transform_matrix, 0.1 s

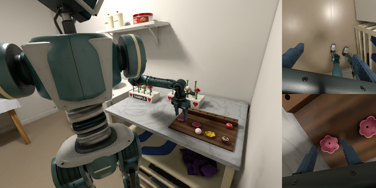R 63 -509 48, 3 -12 -99, -98 -19 0, 56. L 473 317 269, 0 0 -100, 0 -100 0, 110. Base. Camera -513 -33 508, 87 -32 -38, -38 -92 -8
right matrix: 0.190 -0.982 0.026 0.063 -0.975 -0.191 -0.115 -0.509 0.118 -0.004 -0.993 0.048; gripper: 0.056
left matrix: 1.000 0.001 0.000 0.473 0.001 -1.000 0.000 0.317 0.000 0.000 -1.000 0.269; gripper: 0.110
base: 0.000 0.000 0.000

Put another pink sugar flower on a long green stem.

right matrix: 0.182 -0.983 0.025 0.063 -0.976 -0.183 -0.117 -0.509 0.120 -0.003 -0.993 0.030
